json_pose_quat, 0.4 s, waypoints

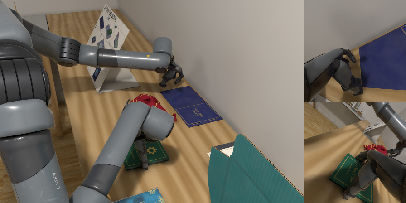R 379 -108 793, 0 4 -100, 21 98 4, 96, tips 17 -13 122, 29 109 121, 6 109 124, -18 109 120. L 706 185 805, -15 18 -97, -96 -28 10, 33, tips 17 -13 110, 27 -81 111, 6 -44 75, -13 -41 67. Base. Camera 19 -730 1448, 46 70 -54, 84 -54 1
{"right": {"position": [0.379, -0.108, 0.793], "rotation": [0.000, -0.107, -0.994, -0.019], "gripper": 0.096, "thumb": [0.017, -0.013, 0.122], "index": [0.029, 0.109, 0.121], "middle": [0.006, 0.109, 0.124], "ring": [-0.018, 0.109, 0.120]}, "left": {"position": [0.706, 0.185, 0.805], "rotation": [0.027, -0.791, 0.601, 0.115], "gripper": 0.033, "thumb": [0.017, -0.013, 0.110], "index": [0.027, -0.081, 0.111], "middle": [0.006, -0.044, 0.075], "ring": [-0.013, -0.041, 0.067]}, "base": [0.000, 0.000, 0.000]}

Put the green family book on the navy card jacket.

{"right": {"position": [0.378, -0.108, 0.796], "rotation": [0.001, -0.107, -0.994, -0.027], "gripper": 0.089, "thumb": [0.017, 0.013, 0.126], "index": [0.029, 0.099, 0.124], "middle": [0.006, 0.099, 0.125], "ring": [-0.018, 0.105, 0.121]}, "left": {"position": [0.707, 0.185, 0.805], "thumb": [0.017, -0.012, 0.110], "index": [0.027, -0.080, 0.112]}}
